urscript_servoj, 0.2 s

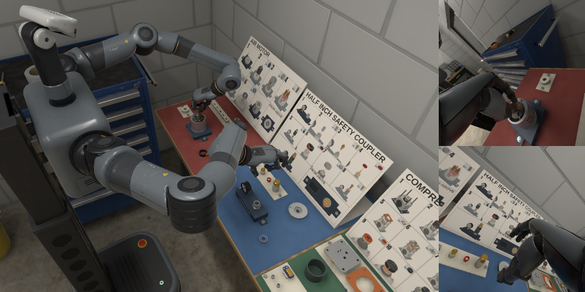R joints 84 94 -93 126 -146 57 -87, 555 -286 998, 33 -8 -94, 90 -26 34, 78, tips 17 -1 123, 28 94 125, 6 94 125, -13 40 67. L joints 94 31 -114 54 -64 108 -5, 541 157 940, -7 10 -99, 79 -61 -12, 0, tips 18 -43 122, 24 -57 122, 6 -44 75, -13 -40 67. Torso joints 673. Base. Camera 28 -845 1861, 36 60 -71, 86 -52 0
servoj([1.4704, 1.6406, -1.6178, 2.2053, -2.5548, 1.0023, -1.5194]) # right
rq_move(49) # right
set_thumb([0.017, -0.001, 0.123]) # right
set_index([0.028, 0.094, 0.125]) # right
set_middle([0.006, 0.094, 0.125]) # right
set_ring([-0.013, 0.040, 0.067]) # right
servoj([1.6464, 0.5376, -1.9933, 0.9346, -1.1098, 1.8816, -0.0952]) # left
rq_move(255) # left
set_thumb([0.018, -0.043, 0.122]) # left
set_index([0.024, -0.057, 0.122]) # left
set_middle([0.006, -0.044, 0.075]) # left
set_ring([-0.013, -0.040, 0.067]) # left
set_torso([0.673])
set_base([0.000, 0.000, 0.0000])

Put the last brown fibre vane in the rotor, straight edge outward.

rq_move(48) # right
servoj([1.6443, 0.5356, -1.9937, 0.9319, -1.1104, 1.8804, -0.0960]) # left
set_thumb([0.020, -0.051, 0.119]) # left
set_index([0.024, -0.051, 0.120]) # left
set_ring([-0.013, -0.040, 0.066]) # left
set_base([0.000, 0.000, -0.0004])
